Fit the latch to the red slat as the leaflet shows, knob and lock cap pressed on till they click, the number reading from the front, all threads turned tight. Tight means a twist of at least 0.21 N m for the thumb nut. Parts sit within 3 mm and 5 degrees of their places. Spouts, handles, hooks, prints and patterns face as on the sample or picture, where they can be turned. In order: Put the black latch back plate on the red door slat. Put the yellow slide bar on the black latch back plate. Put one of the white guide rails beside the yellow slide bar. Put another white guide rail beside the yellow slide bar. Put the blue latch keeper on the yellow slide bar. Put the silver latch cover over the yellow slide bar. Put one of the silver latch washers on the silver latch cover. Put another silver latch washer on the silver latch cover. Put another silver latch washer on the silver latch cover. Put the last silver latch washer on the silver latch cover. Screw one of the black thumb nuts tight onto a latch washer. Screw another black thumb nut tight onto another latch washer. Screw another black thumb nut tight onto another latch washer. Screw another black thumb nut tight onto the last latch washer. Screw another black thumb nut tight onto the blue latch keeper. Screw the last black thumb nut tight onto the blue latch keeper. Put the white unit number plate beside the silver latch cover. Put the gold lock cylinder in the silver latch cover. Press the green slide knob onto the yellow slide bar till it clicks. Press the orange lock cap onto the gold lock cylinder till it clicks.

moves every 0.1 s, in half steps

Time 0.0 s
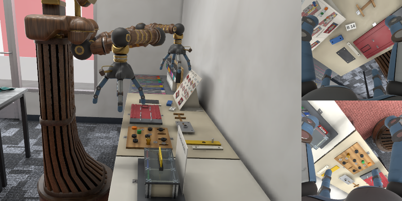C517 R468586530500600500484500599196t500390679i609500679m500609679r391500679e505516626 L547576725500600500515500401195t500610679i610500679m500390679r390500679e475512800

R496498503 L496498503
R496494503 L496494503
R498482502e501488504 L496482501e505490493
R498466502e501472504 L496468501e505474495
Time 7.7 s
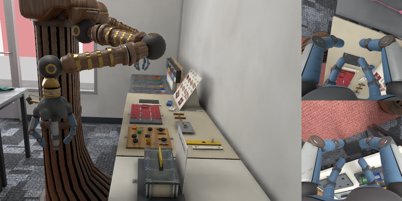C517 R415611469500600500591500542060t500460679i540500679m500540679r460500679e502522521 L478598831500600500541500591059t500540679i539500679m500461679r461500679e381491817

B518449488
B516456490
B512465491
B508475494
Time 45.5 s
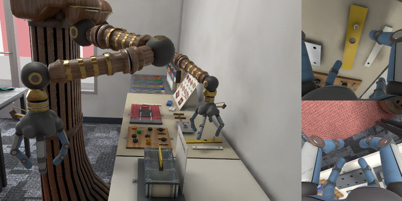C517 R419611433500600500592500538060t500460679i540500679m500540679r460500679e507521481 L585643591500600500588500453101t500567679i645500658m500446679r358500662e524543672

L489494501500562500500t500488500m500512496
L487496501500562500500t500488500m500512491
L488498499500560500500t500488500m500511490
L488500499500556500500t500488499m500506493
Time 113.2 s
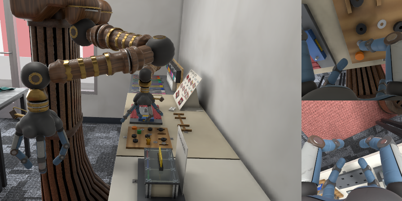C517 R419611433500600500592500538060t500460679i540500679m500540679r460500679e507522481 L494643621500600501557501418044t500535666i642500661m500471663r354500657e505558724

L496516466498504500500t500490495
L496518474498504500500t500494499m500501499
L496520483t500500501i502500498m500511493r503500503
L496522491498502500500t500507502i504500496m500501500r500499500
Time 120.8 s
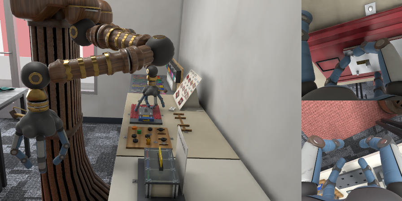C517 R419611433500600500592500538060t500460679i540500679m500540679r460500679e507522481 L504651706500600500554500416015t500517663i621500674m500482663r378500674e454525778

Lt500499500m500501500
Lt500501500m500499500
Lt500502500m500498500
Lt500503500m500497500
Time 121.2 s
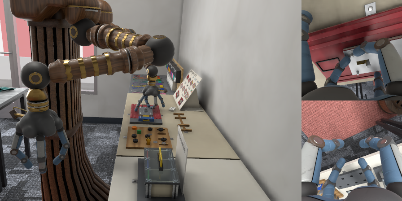C517 R419611433500600500592500538060t500460679i540500679m500540679r460500679e507522481 L504651706500600500554500416017t500518663i621500674m500482663r378500674e454525778

L498498500t500507500i511500494m500493500r489500494
Lt500507500i515500491m500493500r484500490
L500498502i516500490m500494500r484500489
Li513500490r488500491
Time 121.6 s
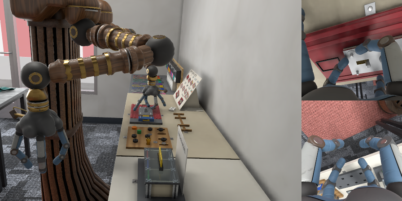C517 R419611433500600500592500538060t500460679i540500679m500540679r460500679e507522481 L504651706500600500554500416031t500526663i634500667m500475663r364500666e454524778

Lt500501500i511500492r491500493
L498496500
L496486499i504500497r498500498
L497474495
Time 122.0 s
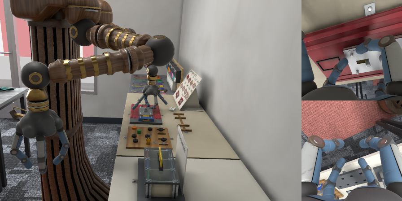C517 R419611433500600500592500538060t500460679i540500679m500540679r460500679e507522481 L504650706500600500554500416034t500527663i645500658m500473663r356500659e454523778

L499468479r498500498
L500470461r496500497
L497478437
L498486417500498500500r498500498
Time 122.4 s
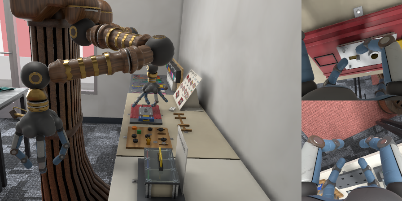C517 R419611433500600500592500538060t500460679i540500679m500540679r460500679e507522481 L505644698501600500554499416034t500527663i646500658m500473663r355500658e459522777

L499492399
L502496389500498500500
L499498382500498500500
L497498382500496500500
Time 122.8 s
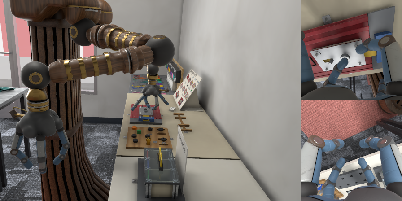C517 R419611433500600500592500538060t500460679i540500679m500540679r460500679e507522481 L505643674500600500556500417034t500527663i646500658m500473663r354500657e476533766

L499498384e579562423
L499500384500498500500
L499500384498498500500
L499498384498498500500
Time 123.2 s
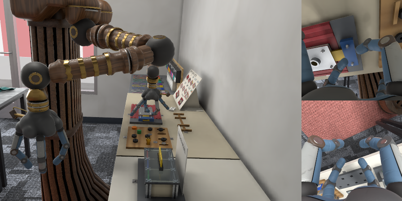C517 R419611433500600500592500538060t500460679i540500679m500540679r460500679e507522481 L505643647500600500558500419034t500527663i646500658m500473663r354500657e494545747

L499498384500496500500
L498498386
L498498386498498500500
L500500388
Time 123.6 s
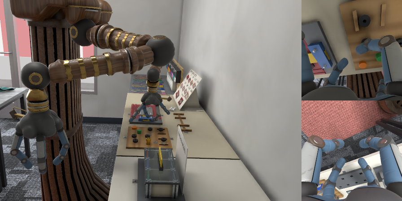C517 R419611433500600500592500538060t500460679i540500679m500540679r460500679e507522481 L505643621499600501560501420034t500527663i646500658m500473663r354500657e508554723

L499504399498498500500e532532401
L498508411
L498518435499498498500
L498526458
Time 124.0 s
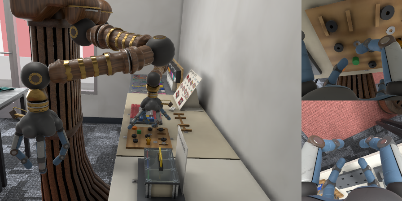C517 R419611433500600500592500538060t500460679i540500679m500540679r460500679e507521481 L505645601499600501561501421034t500527663i646500658m500473663r354500657e513559704

L499530479
L500528494498500500500
L498516501
hold
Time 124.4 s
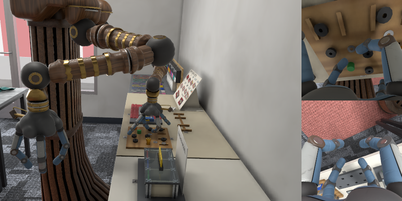C517 R419611433500600500592500538060t500460679i540500679m500540679r460500679e507521481 L506651598499600501561501421034t500527663i646500658m500473663r354500657e513562700

hold
L500504502
L500512502499500498500
L499518504
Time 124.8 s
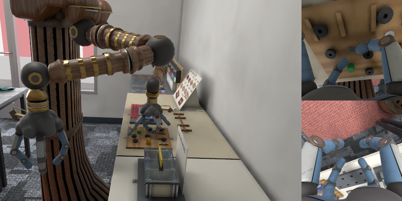C517 R419611433500600500592500538060t500460679i540500679m500540679r460500679e507521481 L506652598500600500561500421034t500527663i646500658m500473663r354500657e513563701

L497520503
L498518501
L498516501
L498512501
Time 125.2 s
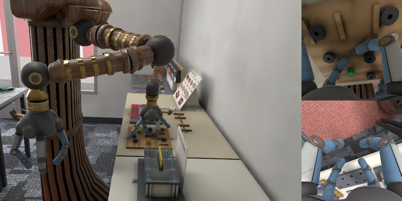C517 R419611433500600500592500538060t500460679i540500679m500540679r460500679e507521481 L506656598500600500561500421034t500527663i646500658m500473663r354500657e512564700

L500508502
L500502502
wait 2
Lt500496501m500504501
hold
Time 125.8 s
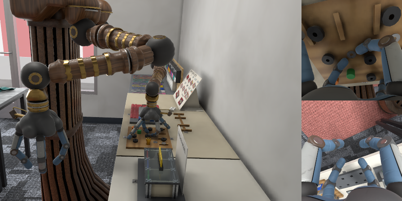C517 R419611433500600500592500538060t500460679i540500679m500540679r460500679e507521481 L506657598500600500561499421032t500525663i646500658m500474662r354500657e512565700

Lt500495500m500504500
Lt500495500m500505500
Lt500495500m500505500
Lt500496500
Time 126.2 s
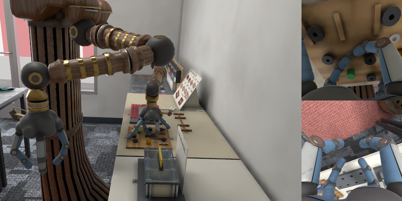C517 R419611433500600500592500538060t500460679i540500679m500540679r460500679e507522481 L506657598501600500561499421018t500518662i646500658m500480662r354500657e512565700

Lt500496500m500504500
Lt500499500m500501500
Lt500498498i498500502m500504497r504500503
Li494500505m500505496r507500506
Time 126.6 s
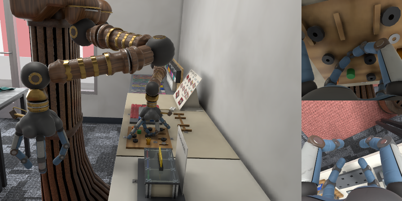C517 R419611433500600500592500538060t500460679i540500679m500540679r460500679e507521481 L506657598501600500561499421016t500517663i645500658m500481663r355500658e512565700

L498498501t500497498i491500507r508500506
L498490501i492500507m499505497r508500506
L500482502i492500506r508500506
L499480504i492500506r508500505
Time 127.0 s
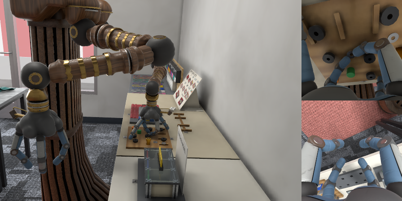C517 R419611433500600500592500538060t500460679i540500679m500540679r460500679e507521481 L506655598501600500561499421016t500517663i636500666m501482662r365500666e512564700

L497478503r508500505
L498472501i496500503m499504498r508500505
L497466503i498500501r507500504
L496462509i500500499r507500504
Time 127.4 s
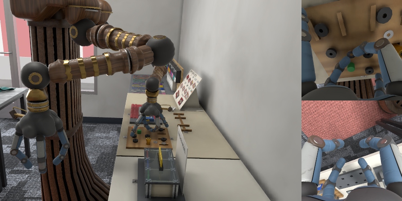C517 R419611433500600500592500538060t500460679i540500679m500540679r460500679e507521481 L506650599501600500561499421015t500517663i629500671m501482662r374500672e513561701

L495462521e501488521
L492470539500502502500i497500501
L487478559500504502500t500497498i493500504
L485484577500506500500
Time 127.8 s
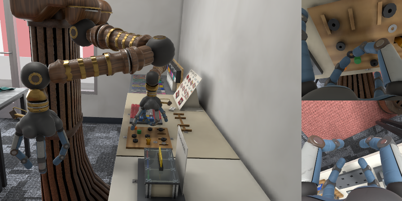C517 R419611433500600500592500538060t500460679i540500679m500540679r460500679e507522481 L504643607500600499560499420015t500517663i626500672m500482662r379500674e512558710

L483488591500506500500
L481492598502506500500
L480494602502506500500
L480496604502506500500e452470593
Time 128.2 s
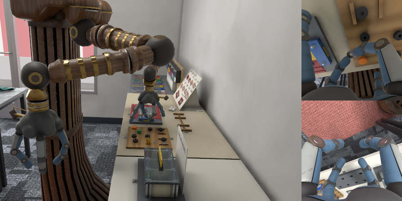C517 R419611433500600500592500538060t500460679i540500679m500540679r460500679e507522481 L500641627501600499556499417015t500517663i622500674m500482662r379500674e505551730

L480496604502508500500e445468593
L480494604501508502500e444458589
L480494604501508502500
L482496605502508500500
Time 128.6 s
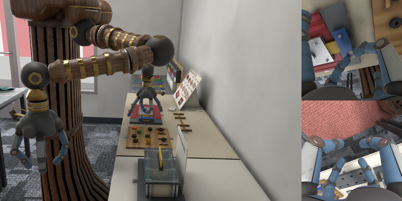C517 R419611433500600500592500538060t500460679i540500679m500540679r460500679e507522481 L496640650500600500551500414015t500517663i622500674m500482662r379500674e491543751

L480496604500508500500
L480494604500506500500
L480494604502506500500
L480494604501508502500
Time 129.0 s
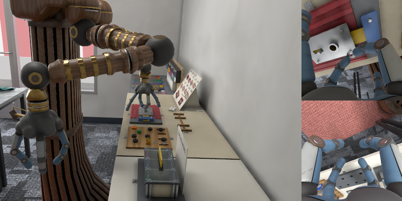C517 R419611433500600500592500538060t500460679i540500679m500540679r460500679e507522481 L492639673500600500546500411015t500517663i622500674m500482662r379500674e474529768

L482496603501506502500
L481496598500506500500
L481500590500506500500
L484506580
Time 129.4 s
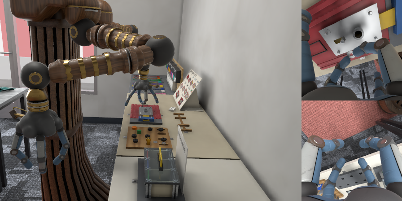C517 R419611433500600500592500538060t500460679i540500679m500540679r460500679e507522481 L488639695500600500541500409015t500517663i622500674m500482662r379500674e456515778

L488514563502502500500
L491522545502502500500
L496526526500502500500
L497528512
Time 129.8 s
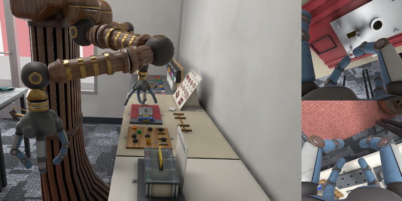C517 R419611433500600500592500538060t500460679i540500679m500540679r460500679e507522481 L486643705500600500540500408015t500517663i622500674m500482662r379500674e448512781

L497522503500502500500
hold
hold
hold
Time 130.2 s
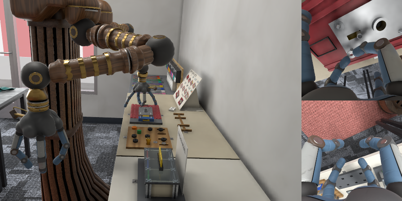C517 R419611433500600500592500538060t500460679i540500679m500540679r460500679e507522481 L486646705499600500539500408015t500517663i622500674m500482662r379500674e448515781

L498504500
L498510500500498498500
L498518500
L498522501
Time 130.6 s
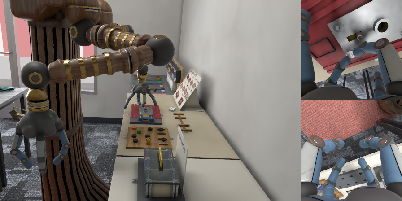C517 R419611433500600500592500538060t500460679i540500679m500540679r460500679e507522481 L486649705500600500540500408015t500517663i622500674m500482662r379500674e448517781

L498518500
L500512500
hold
hold
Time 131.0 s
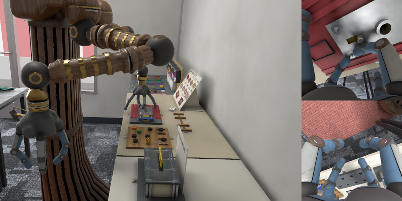C517 R419611433500600500592500538060t500460679i540500679m500540679r460500679e507522481 L487651705500600500540500408015t500517663i622500674m500482662r379500674e448520780

hold
Lt500498499i499500500m500502499
L498498501t500500499i500499500m500501500
Lt500501500i501500500m500499500
L498500501t500502500i501500500m500498500
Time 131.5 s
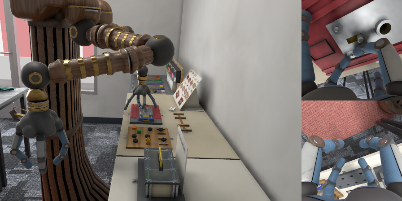C517 R419611433500600500592500538060t500460679i540500679m500540679r460500679e507522481 L486651705500600500540500408016t500517662i623499674m500482663r379500674e448520780

Lt500504501i501500499m500497500r498500499
L498498500t500509500i512500493m500492500r487500493
Li516500490r482500489
Lt500505500i515500489r484500489
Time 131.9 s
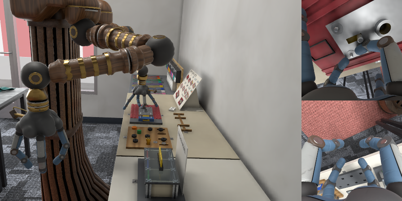C517 R419611433500600500592500538060t500460679i540500679m500540679r460500679e507522481 L486651705500600500540500408030t500525663i634500668m500475662r367500668e448520780

Li510500491r489500491
Li509500492r492500493
L498498501i510500491
L498484501
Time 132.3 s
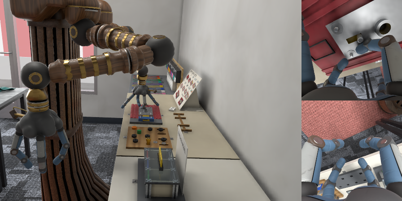C517 R419611433500600500592500538060t500460679i540500679m500540679r460500679e507522481 L486651705500600500540500408034t500527663i641500662m500473663r356500659e448520780

L498470500i505500496r498500499
L501464488500502500500i505500496
L504464474500504500500
L508472451500506500500i501500499
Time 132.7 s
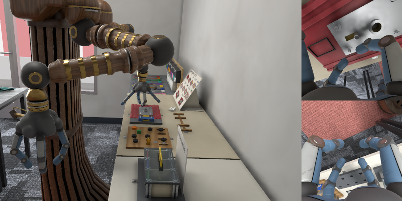C517 R419611433500600500592500538060t500460679i540500679m500540679r460500679e507522481 L487644702500600500538500408034t500527663i645500658m500473663r354500657e450515780

L514480429500506500500i501500499
L517490407500508500500
L521498392500512500500
L521500386500514500500
